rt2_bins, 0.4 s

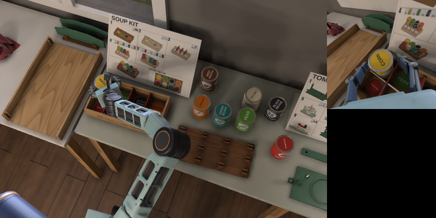R 631 293 103, 56 49 -67, 66 -75 0, 97. Camera -12 -242 1575, 37 15 -92, 26 -96 -6

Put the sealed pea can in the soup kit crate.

0 119 119 149 128 128 124 76
